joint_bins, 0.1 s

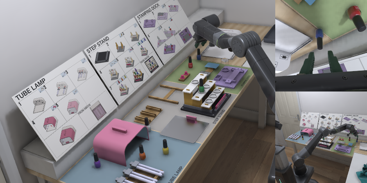R joints 39 63 23 -4 56 6, 684 -598 106, 45 -42 -79, 69 73 0, 32. Torso joints 283. Base. Camera -8 1401 1063, 43 -75 -50, -89 -43 -12

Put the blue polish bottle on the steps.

128 129 125 129 129 129 74 128 128 128 128
